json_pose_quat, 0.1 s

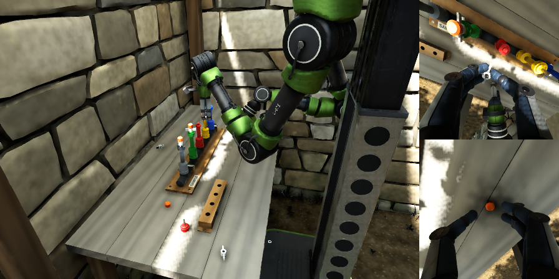R 300 -170 845, -1 0 -100, -82 -57 1, 41, tips 0 -29 145, 12 29 147, -12 29 146. L 454 -75 1014, -1 4 -100, 33 -94 -4, 5, tips 0 10 145, 12 -9 147, -12 -15 147. Base. Camera 133 889 1476, 27 -83 -50, -96 -28 -5
{"right": {"position": [0.300, -0.170, 0.845], "rotation": [0.002, 0.887, -0.463, -0.003], "gripper": 0.041, "thumb": [0.000, -0.029, 0.145], "index": [0.012, 0.029, 0.147], "middle": [-0.012, 0.029, 0.146]}, "left": {"position": [0.454, -0.075, 1.014], "rotation": [0.021, -0.985, -0.170, 0.003], "gripper": 0.005, "thumb": [0.000, 0.010, 0.145], "index": [0.012, -0.009, 0.147], "middle": [-0.012, -0.015, 0.147]}, "base": [0.000, 0.000, 0.000]}

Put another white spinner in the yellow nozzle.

{"right": {"rotation": [0.002, 0.887, -0.463, -0.002], "thumb": [0.000, -0.030, 0.145], "index": [0.012, 0.030, 0.147], "middle": [-0.012, 0.029, 0.147]}, "left": {"position": [0.478, -0.133, 1.032], "rotation": [0.022, -0.994, -0.109, 0.002], "gripper": 0.000, "thumb": [0.000, 0.002, 0.142], "index": [0.012, -0.003, 0.144], "middle": [-0.012, -0.007, 0.145]}}
